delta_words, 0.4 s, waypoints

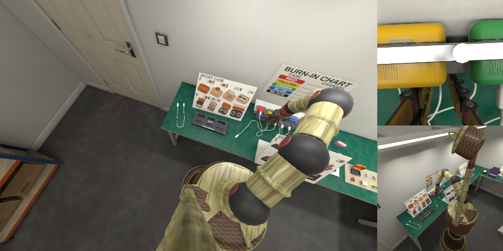R 630 1046 423, 2 100 4, 94 0 -35, 26. Base. Camera 1094, 0 93 36, 100 0 0

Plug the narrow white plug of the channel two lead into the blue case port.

R left 11 up 33 near 12 ccw 8 tipright 1 close 1 B500500500
